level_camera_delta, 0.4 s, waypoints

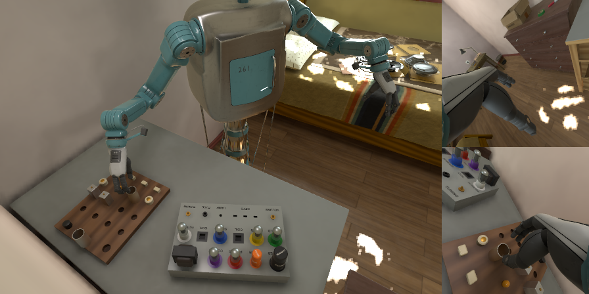R -345 695 544, 0 100 -1, -1 -1 -100, 44, tips 15 17 124, 23 76 126, 6 77 125. L 614 611 852, 0 100 0, -47 0 88, 96, tips 15 12 123, 21 -106 124, 4 -106 125. Base. Camera 816, -2 70 72, 100 3 0

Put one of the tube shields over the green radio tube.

R501545499500500500501t500500500i500500500m500500500 L500500500 B500500500
